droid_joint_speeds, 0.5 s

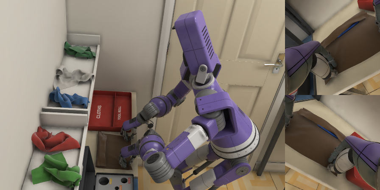R joints 39 28 -46 126 -3 -87 52, 407 -75 15, 0 0 -100, 100 1 0, 5, tips 15 36 125, 21 56 126, 4 57 125, -13 56 122. L joints 98 42 -112 127 15 -79 104, 410 97 15, 0 0 -100, -100 -1 0, 6, tips 14 -35 124, 21 -57 125, 4 -56 125, -12 -58 121. Torso joints 376. Base. Camera 472 1266 1305, -7 -80 -59, -100 1 9

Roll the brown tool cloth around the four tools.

[0.01, -0.01, 0.01, -0.02, 0.01, 0.00, -0.01, 1.00, 0.001, 0.015, -0.001, 0.000, -0.012, -0.003, 0.000, -0.015, 0.000, 0.000, -0.015, 0.000, 0.01, 0.00, 0.01, -0.01, 0.02, 0.01, -0.01, 1.00, 0.001, -0.013, 0.002, 0.000, 0.014, 0.000, 0.000, 0.014, 0.001, 0.000, 0.015, 0.000, 0.000, 0.000, 0.000, 0.000]
